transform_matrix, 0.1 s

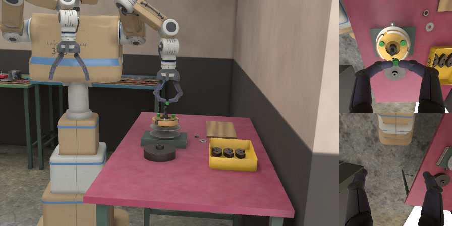R 284 7 280, 0 0 -100, 0 100 0, 126, tips 0 -74 146, 0 74 147. L 317 414 181, 0 0 -100, 18 98 0, 9, tips 0 13 130, 0 -12 131. Base. Camera 1871 269 513, -97 10 -23, 9 100 3
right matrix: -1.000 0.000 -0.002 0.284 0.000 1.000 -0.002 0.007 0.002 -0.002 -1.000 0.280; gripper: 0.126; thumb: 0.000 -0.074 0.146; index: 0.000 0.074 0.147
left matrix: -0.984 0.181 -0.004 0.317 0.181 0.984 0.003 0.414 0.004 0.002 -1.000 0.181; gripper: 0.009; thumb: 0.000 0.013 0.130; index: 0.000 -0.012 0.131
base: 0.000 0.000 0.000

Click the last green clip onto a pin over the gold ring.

right matrix: -1.000 0.000 -0.003 0.284 0.000 1.000 -0.002 0.007 0.003 -0.002 -1.000 0.280
left matrix: -0.984 0.179 0.000 0.339 0.179 0.984 -0.002 0.403 -0.001 -0.002 -1.000 0.167; gripper: 0.000; thumb: 0.000 -0.002 0.120; index: 0.000 0.012 0.114
